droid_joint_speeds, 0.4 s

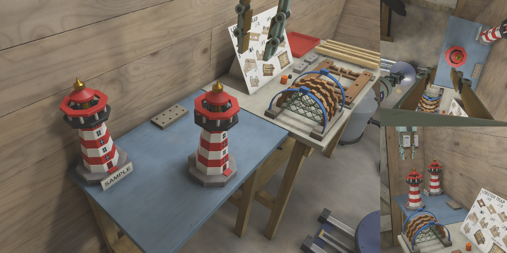R joints -40 33 87 0 61 125, 656 533 418, 0 0 -100, 99 10 0, 50. Torso joints 179. Camera 375 1061 664, 52 -57 -64, -74 -67 0

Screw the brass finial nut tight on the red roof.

done
